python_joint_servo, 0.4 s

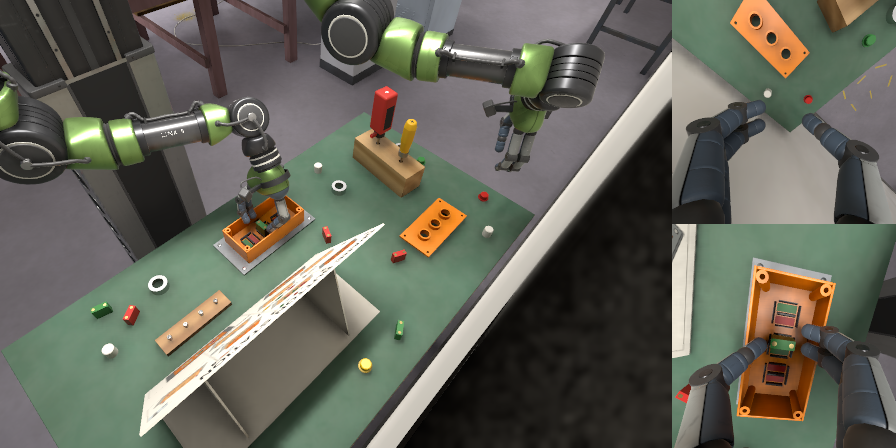R joints -69 1 87 -36 -78 -127, 281 88 906, -3 -29 -96, -96 -25 11, 38, tips 0 -28 145, 12 27 147, -12 26 146. L joints 19 38 59 -40 -107 -80, 610 480 1068, 0 0 -100, -62 78 0, 40, tips 0 29 145, 12 -28 146, -12 -28 146. Torso joints 816. Base. Camera 736 -222 1604, -37 48 -79, 74 67 6
right.servo_j([-1.200, 0.009, 1.510, -0.632, -1.370, -2.224])
right.gripper.move(0.038)
right.move_thumb(0.000, -0.028, 0.145)
right.move_index(0.012, 0.027, 0.147)
right.move_middle(-0.012, 0.026, 0.146)
left.servo_j([0.340, 0.670, 1.023, -0.691, -1.873, -1.395])
left.gripper.move(0.040)
left.move_thumb(0.000, 0.029, 0.145)
left.move_index(0.012, -0.028, 0.146)
left.move_middle(-0.012, -0.028, 0.146)
torso.move(0.816)
base.move(0.000, 0.000, 0.000)

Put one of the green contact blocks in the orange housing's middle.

right.servo_j([-1.171, -0.061, 1.674, -0.632, -1.480, -2.233])
right.gripper.move(0.074)
right.move_thumb(0.000, -0.051, 0.146)
right.move_index(0.012, 0.029, 0.147)
right.move_middle(-0.012, 0.045, 0.148)
left.servo_j([0.339, 0.667, 1.031, -0.692, -1.877, -1.397])
